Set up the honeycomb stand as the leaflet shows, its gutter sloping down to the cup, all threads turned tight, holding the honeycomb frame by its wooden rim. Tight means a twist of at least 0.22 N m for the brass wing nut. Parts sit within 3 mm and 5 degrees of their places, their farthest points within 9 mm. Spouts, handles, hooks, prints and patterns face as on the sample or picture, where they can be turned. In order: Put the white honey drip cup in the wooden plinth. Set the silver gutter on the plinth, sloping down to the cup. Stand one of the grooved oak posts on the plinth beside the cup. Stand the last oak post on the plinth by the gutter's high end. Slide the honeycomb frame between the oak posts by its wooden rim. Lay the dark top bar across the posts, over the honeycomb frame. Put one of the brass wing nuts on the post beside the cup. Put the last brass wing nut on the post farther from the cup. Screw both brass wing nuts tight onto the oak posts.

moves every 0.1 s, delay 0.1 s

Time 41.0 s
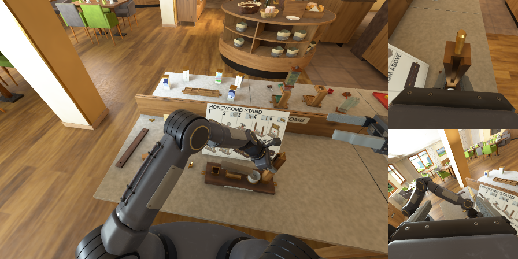C548 R583572320415521548553531579110e592547225 L589663338570570487482500402030e494573315

L498502499501500501500
hold
hold
hold
hold
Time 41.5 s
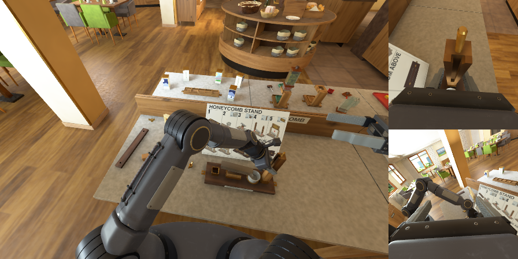C548 R583572320415521548553531579110e592547225 L589664338569571487482500402046e494574315

hold
L496496500
L493491500
L486482501
L479474502
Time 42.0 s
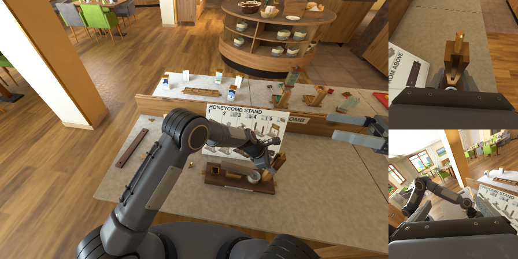C548 R583572319415521548553531579110e592547225 L587661338569571488482500402046e493572314

L471470503500499500500
L463472502500498500500
L454478499500497499500
R498500499500500499460 L445483497500496499500
R498501499502500498460 L440487496500496499500
